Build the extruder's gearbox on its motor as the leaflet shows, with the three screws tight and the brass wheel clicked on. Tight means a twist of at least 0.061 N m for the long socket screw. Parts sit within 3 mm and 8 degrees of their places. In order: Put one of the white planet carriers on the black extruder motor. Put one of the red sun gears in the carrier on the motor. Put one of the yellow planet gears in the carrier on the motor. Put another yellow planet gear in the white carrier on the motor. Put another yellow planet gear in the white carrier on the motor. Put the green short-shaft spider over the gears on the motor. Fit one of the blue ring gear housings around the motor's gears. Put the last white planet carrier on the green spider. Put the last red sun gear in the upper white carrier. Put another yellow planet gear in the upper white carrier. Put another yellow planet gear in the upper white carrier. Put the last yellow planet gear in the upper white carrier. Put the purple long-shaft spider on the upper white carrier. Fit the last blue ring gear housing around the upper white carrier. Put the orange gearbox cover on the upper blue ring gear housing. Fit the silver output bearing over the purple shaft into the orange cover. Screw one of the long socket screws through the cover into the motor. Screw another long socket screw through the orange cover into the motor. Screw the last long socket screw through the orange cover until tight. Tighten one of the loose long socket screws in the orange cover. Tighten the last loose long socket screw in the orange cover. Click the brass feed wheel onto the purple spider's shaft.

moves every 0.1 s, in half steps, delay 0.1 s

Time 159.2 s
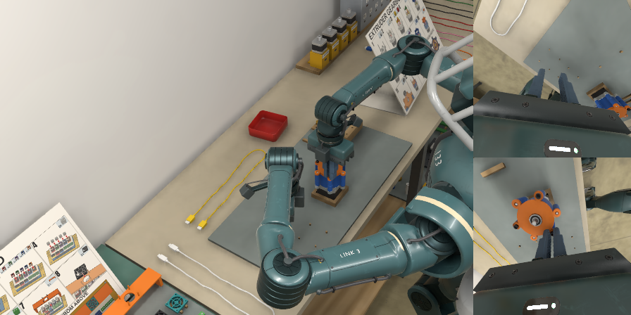C542 R534769518501600499566499425007e591711566 L502765473500600499512501599029e499709398

R499500498500624500500e500482496
R499500498501624502500
R497500499501626502500
R497500499500626500500
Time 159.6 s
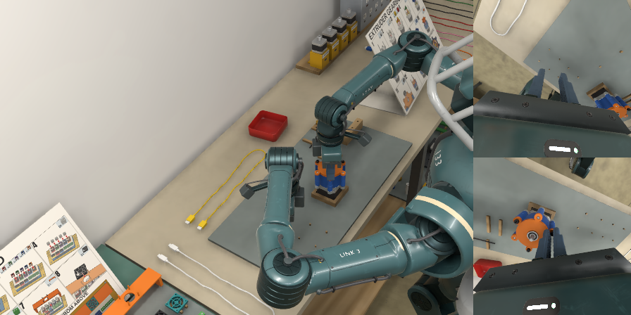C542 R534769518501600500483500401007e592708565 L502765473500600499512501599029e499709398

R497500499500624500500
R497500499501624502500
R498500501501624502500
R496500502500626500500e501476491
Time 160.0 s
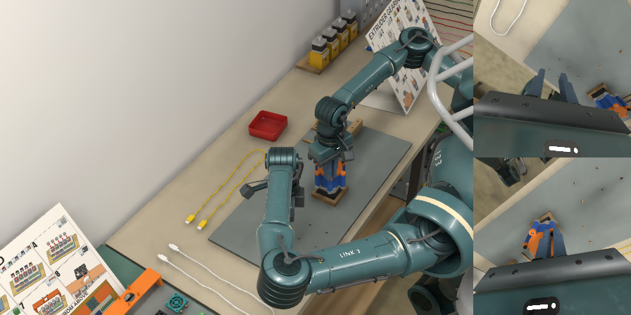C542 R534769518500600500412500452007e592705565 L502765473500600499512501599029e499709398

R496500502500626500500
R498500501500626500500
R499500503503616501510
R499500503502574499507
